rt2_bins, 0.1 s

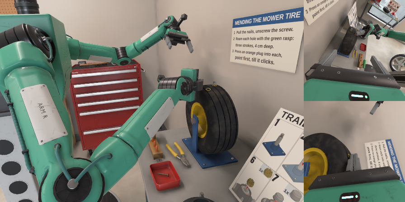R 639 -218 306, 81 58 -11, 10 5 99, 1. L 677 26 424, -12 -80 -59, -97 -2 23, 110. Base. Camera 254 -846 483, 27 91 -32, 95 -30 -6

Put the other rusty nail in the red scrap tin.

0 128 128 130 132 123 126 255 128 128 128 128 128 128 0 128 128 128
